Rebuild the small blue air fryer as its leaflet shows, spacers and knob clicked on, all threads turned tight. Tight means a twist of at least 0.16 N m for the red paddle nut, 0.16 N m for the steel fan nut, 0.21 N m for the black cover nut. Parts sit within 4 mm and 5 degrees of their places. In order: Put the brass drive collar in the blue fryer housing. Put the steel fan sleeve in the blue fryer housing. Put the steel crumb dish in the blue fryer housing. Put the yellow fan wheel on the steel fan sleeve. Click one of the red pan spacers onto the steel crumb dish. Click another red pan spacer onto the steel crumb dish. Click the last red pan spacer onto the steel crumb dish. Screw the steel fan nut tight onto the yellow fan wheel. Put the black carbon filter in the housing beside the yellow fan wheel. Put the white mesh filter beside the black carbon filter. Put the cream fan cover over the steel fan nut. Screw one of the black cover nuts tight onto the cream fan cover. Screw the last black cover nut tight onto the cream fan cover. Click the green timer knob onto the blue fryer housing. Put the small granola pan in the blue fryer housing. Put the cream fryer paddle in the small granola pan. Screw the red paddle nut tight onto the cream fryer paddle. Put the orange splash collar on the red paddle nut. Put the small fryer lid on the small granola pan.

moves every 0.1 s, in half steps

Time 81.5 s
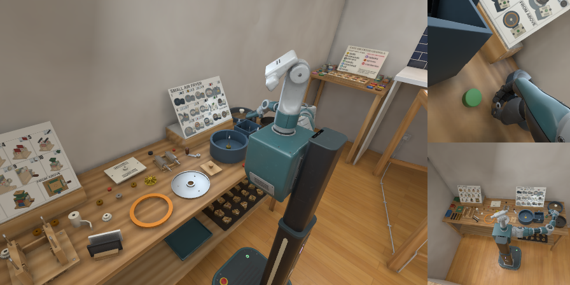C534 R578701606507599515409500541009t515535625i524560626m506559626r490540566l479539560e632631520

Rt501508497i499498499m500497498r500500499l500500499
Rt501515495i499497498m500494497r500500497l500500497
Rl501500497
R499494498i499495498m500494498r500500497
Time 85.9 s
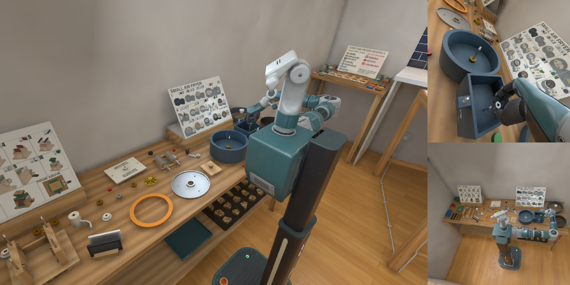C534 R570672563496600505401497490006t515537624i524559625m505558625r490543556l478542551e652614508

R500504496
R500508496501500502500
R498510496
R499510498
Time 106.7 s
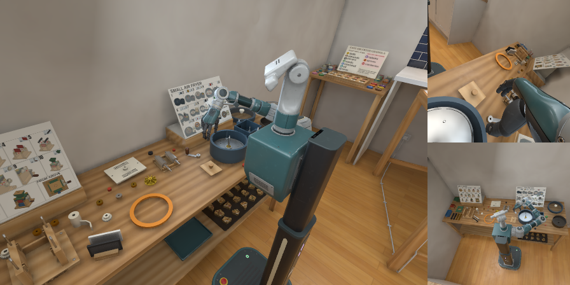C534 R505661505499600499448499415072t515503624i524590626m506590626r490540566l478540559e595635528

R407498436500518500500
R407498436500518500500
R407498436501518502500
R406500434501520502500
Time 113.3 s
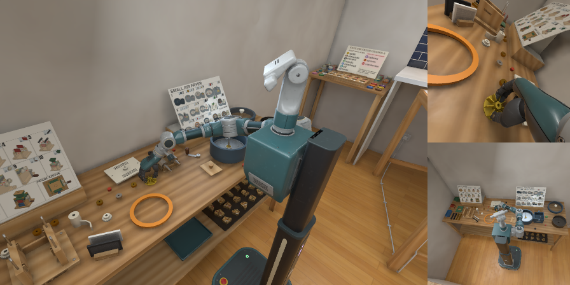C534 R434701458500600500412499453027t515528626i524570626m507570626r490540566l478540559e532641496

hold
Rt501511498
Rt501512498m499498499
hold
hold
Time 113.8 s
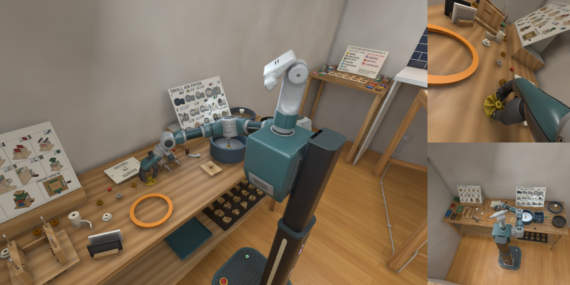C534 R434701458500600500412500453026t514532626i524572626m507572626r490540566l478540559e532640496

Rt501512498m500498499
Rt501510497i499494499m500496499
Rt501514496i499492498m499494498r500500498l501500498
Rt502515495i499491498m499492498r500500497
Rl501500497
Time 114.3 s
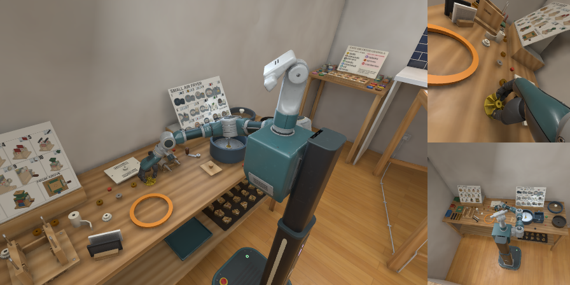C534 R434701458500600500412500453024t514533626i524571626m507572626r490540564l479540558e532641496

Rr500500497
R501490497r500500497l501500498
R501474497l500500498
R501448497r500500497l500500498
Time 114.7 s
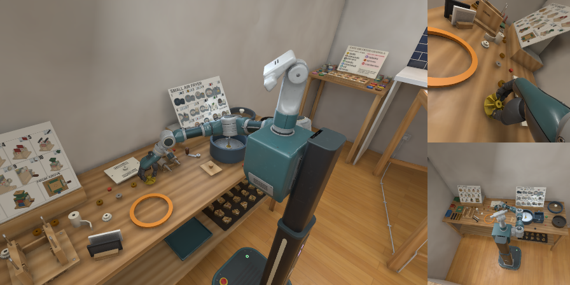C534 R434698458500600500412500453024t514533626i524571626m507572626r490540561l479540555e532640496

R502424499e495456515
R502404499r500501497l500501498
R502394499
R510392503500496500500
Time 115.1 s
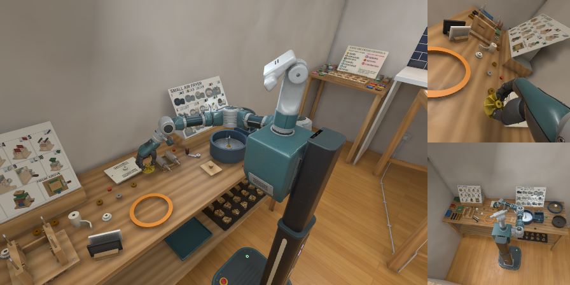C534 R434678458499600500412499453024t515533626i524571626m507572626r490541558l479541553e531630500

R522396513502492499500r499501498l500501498
R542414528502486499500
R562436546499484498500e546472550
R578462559499480498500r500502499
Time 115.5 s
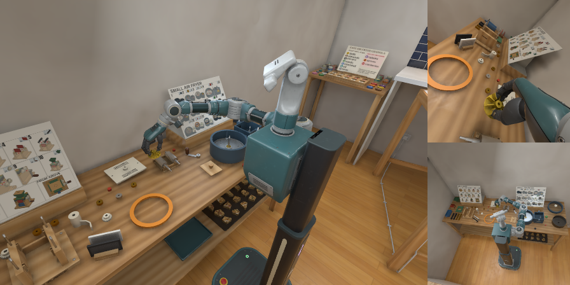C534 R444661466500600500417500444024t515533626i524571626m507572626r490542556l478541551e537621508

R586480564500478500500
R589494565499476498500
R587500566499476498500
R586500564499474498500e572508540
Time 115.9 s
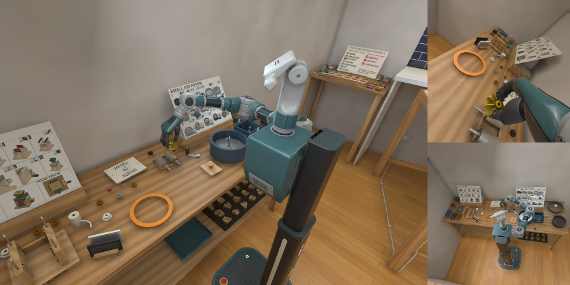C534 R462659480499600500428499431024t515533626i524571626m507572626r490543556l478541551e553623519

R586502564499472498500
R587502566499472498500
R587504566501470497500
R587502566501470497500
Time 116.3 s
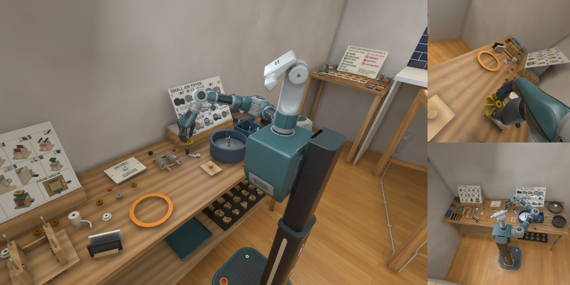C534 R480659494500600500444500417024t515533626i524571626m507572626r490543556l478541551e569625525

R586502564499468498500e565502517
R586502564499468498500
R587502566501468497500
R589504565501468497500
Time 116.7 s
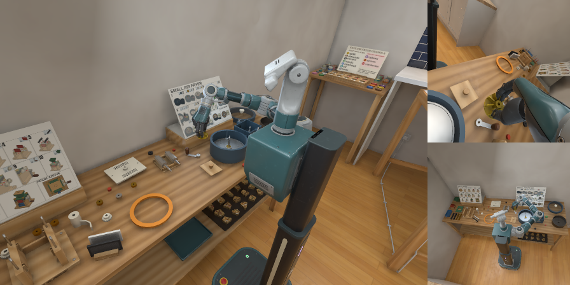C534 R499659508500600500464500407024t515533626i524571626m507572626r490543556l478541551e582626529

R589504565499470498500
R587502566500470500500e550494506
R586502564502468499500e543490504
R586502564501470497500e544490502
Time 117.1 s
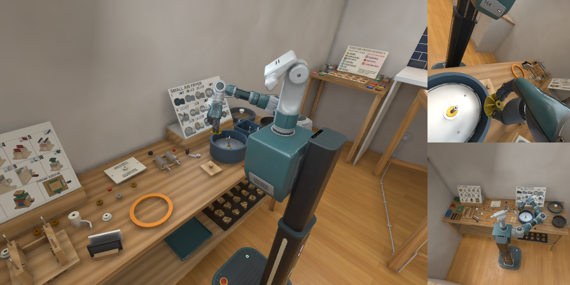C534 R517659522499600500486500401024t515533626i524571626m507572626r490543556l478541551e593625530

R587502566501470497500
R587502566501472497500
R587502566501472497500e539482499
R587502566501474497500e539468499
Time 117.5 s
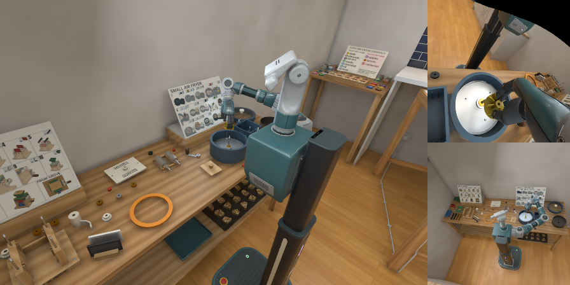C534 R535660536500600500506500400024t515533626i524571626m507572626r490543556l478541551e602623530

R587500566501474497500e536460498
R588500563501476497500e532454500
R588500563501478497500
R586502564502482499500
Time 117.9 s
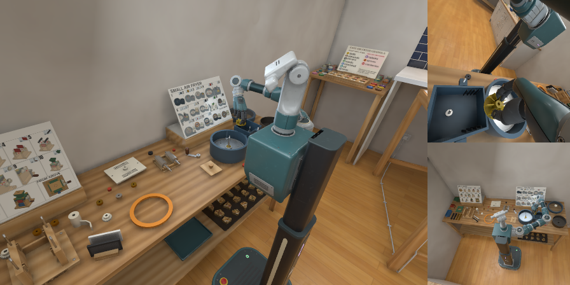C534 R554660550500600500522500403024t515533626i524571626m507572626r490543556l478541551e609614529

R584508563502484499500e516444496
R577516557502486499500e509454496
R564524545502492499500e503484501
R542534530
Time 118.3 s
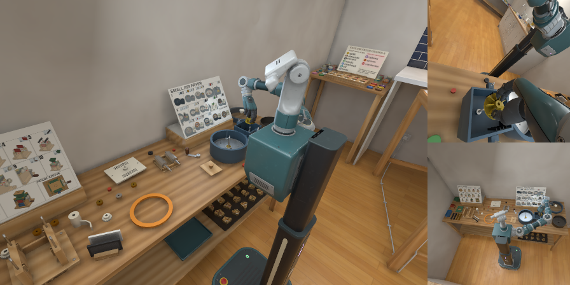C534 R569664562500600500530500405024t515533626i524571626m507572626r490543556l478541551e613606528

R520536513
R505528502
hold
R498502496
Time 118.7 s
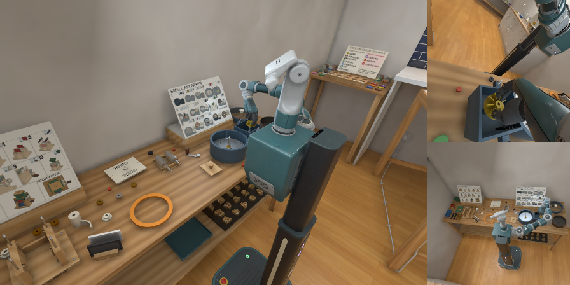C534 R570669563500600500530500405024t515533626i524571626m507572626r490543556l478541551e613608528

hold
hold
R500500496
R498504496499500498500
R497508499
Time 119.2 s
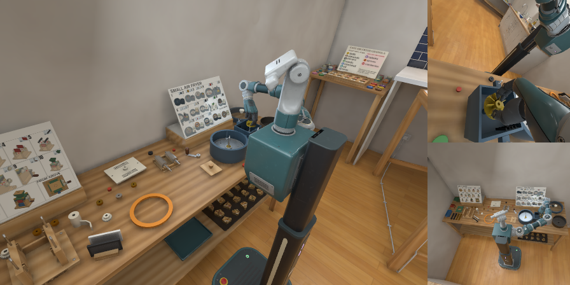C534 R570670563501600500530500405024t515533626i524571626m507572626r490543556l478541551e613608528

R496508500497502499500
R497508499497502499500
R497508497499502498500
R498510496
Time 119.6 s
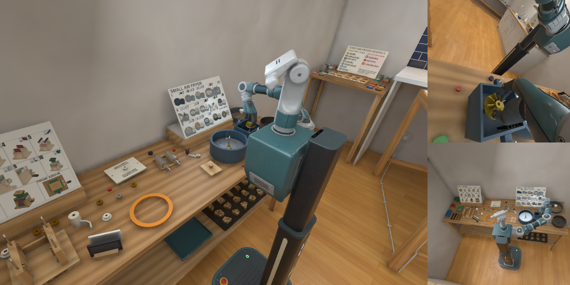C534 R569672564502600498529498404024t515533626i524571626m507572626r490543556l478541551e611609529

R498508496
R501508497500500500500
R499508498
R500510496
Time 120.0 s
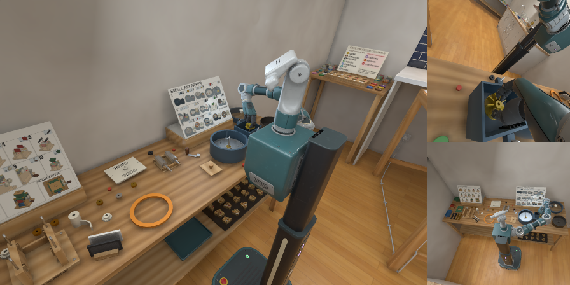C534 R569674564502600498528498404023t515533626i524571626m507572626r490543556l478541551e610610529

R500510496
R501510497
R499508498
R498508496
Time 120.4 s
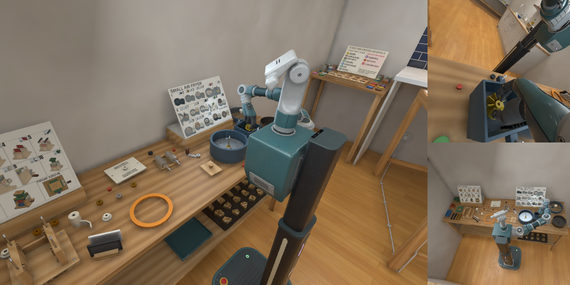C534 R569676564502600498528498404023t515533626i524571626m507572626r490543556l478541551e610611529

R500508496
R500508496
R501510497
R501510497
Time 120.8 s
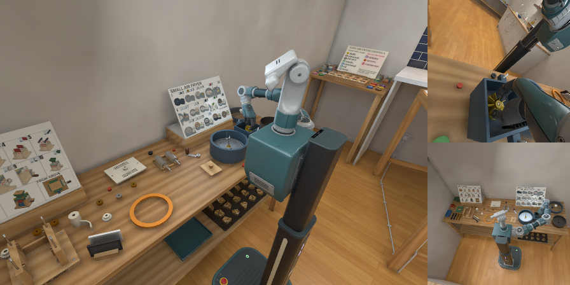C534 R569679564502600498528498404023t515533626i524571626m507572626r490543556l478541551e609612529

R501510497
R500508496
R500508496
R500506496
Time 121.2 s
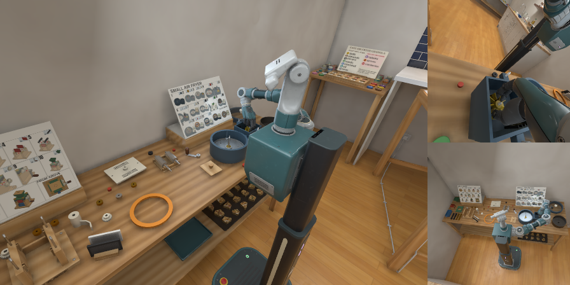C534 R569681564502600498528498404023t515533626i524571626m507572626r490543556l478541551e609613529

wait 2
Rt501514496m499494498
Rt501506498i500496499m499497499r500499502l500499501
Rt501492499i500503499m499503499r500499504l501499503
Rt501482499i500508500m500507500r500496507l500499505
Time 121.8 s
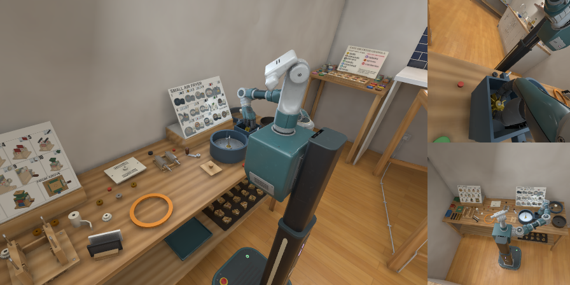C534 R569681564502600498528498404025t514532625i524571626m506572626r490542558l478541552e609613529

Rt501481499i500509500m500508500r500498508l500499504
Rt500482499i500507500
Rt500494500m500502500l500500502
Ri500501500
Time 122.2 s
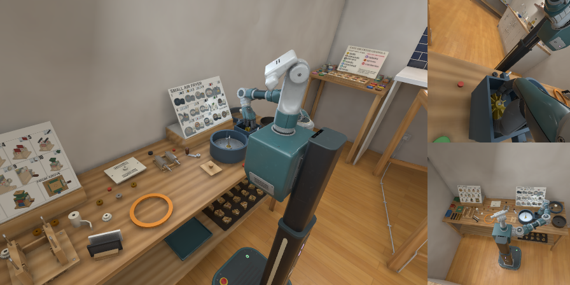C534 R569681564502600498528498404053t515512624i524580625m506580626r490540565l478540556e609613529

R499496498t500502500i500499500r500500501
R499480498t500502500i500499500l501500502
R500462496e498482501
R500438496
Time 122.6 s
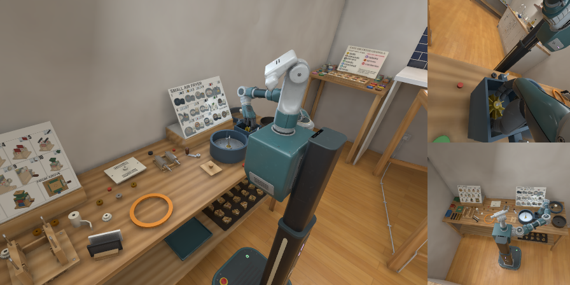C534 R569678564502600498528498404051t515514624i524579625m506580626r490540566l479540559e609612529

R500422496l500499501
R500422496e497460499
R501438497e490452497
R501462497e487466501
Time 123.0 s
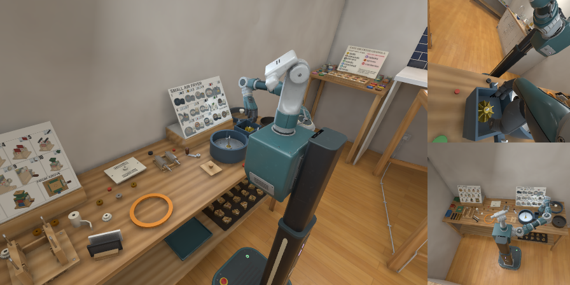C534 R569663564502600499528498404051t515514624i524579625m506580626r490540566l478539560e610603528

hold
R500498496
hold
R500498496500502500500t500503500i500497500m500497500
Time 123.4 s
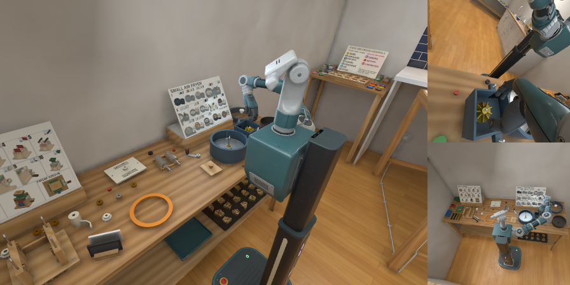C534 R569662564502600498528498404051t515514624i524579625m506580626r490540566l478539560e610602528

R507498497500508500500t500505500i500495500m500495500
R516498496500518500500i500495500m500495500
R522498495500528500500t500505500i500495500m500494500
R526498494500534500500t500504500i500496500
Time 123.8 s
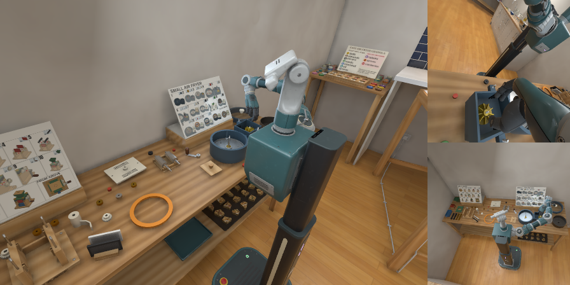C534 R572661563502600498517498401040t515519625i524574625m506574626r490540566l478539560e614602528

R526498496500536500500i500498500m500498500r500500499
R522498495501538502500t500508499i500496500m500496499r500500497l501501498
R520498496501538502500t500501500i500499500m500499500r500501500l501500500
R522498495500538500500r500500501
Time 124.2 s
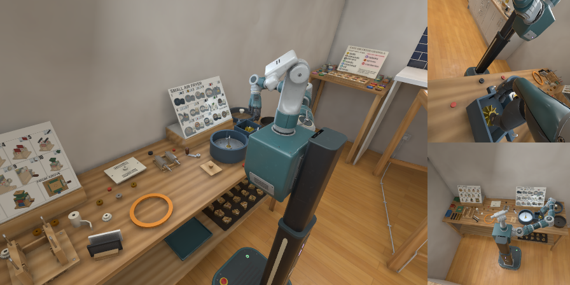C534 R577661563501600498490498401030t515525624i524570625m506570625r490540565l479540558e622604525

R520498496500538500500i500501500
R519498494500538500500i500501500m500501500e537506485
R517498495501538502500e535500486
R517498495501538502500e538504482
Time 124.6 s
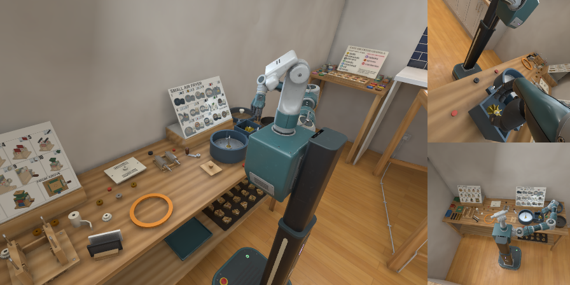C534 R581661563501600498463498407034t515522625i524571625m506571625r490540566l479539560e631605522

R517498495500538500500
R518500497500538500500
R516500498500538500500
R516498496501540502500
